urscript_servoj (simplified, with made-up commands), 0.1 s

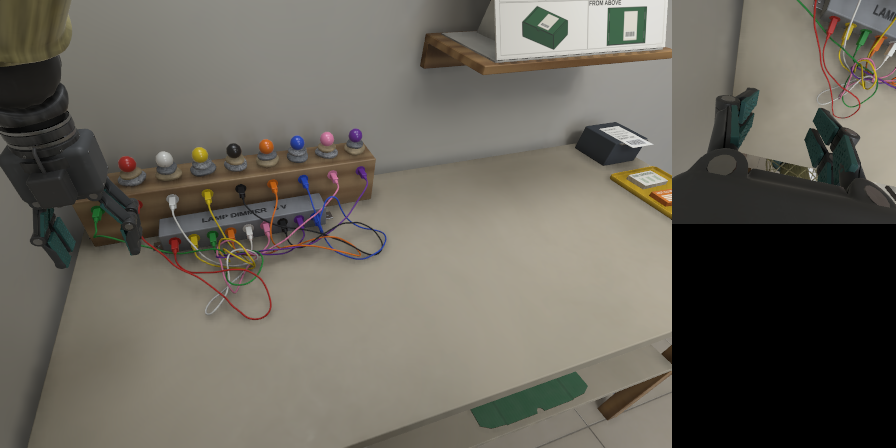R joints 138 -5 6 87 -1 -51 38, 834 -120 998, -1 0 -100, -50 -87 0, 72. Torso joints 596. Base. Camera 371 -55 1351, 48 -58 -66, -75 -66 4
servoj([2.4070, -0.0791, 0.1083, 1.5159, -0.0141, -0.8969, 0.6658])
rq_move(91)
set_torso([0.596])
set_base([0.000, 0.000, 0.0000])

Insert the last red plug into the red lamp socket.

halt
